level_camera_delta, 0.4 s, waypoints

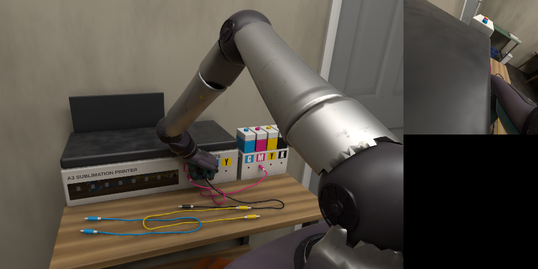R 14 457 793, -4 98 17, 97 0 22, 0, tips 12 37 105, 19 56 108, 7 45 63, -10 42 56, -22 41 51. Base. Camera 1296, 1 35 94, 100 -2 0

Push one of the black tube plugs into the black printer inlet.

R493498507500504500501t508516491i504483489m500500500r500500500l501499500 B500500500
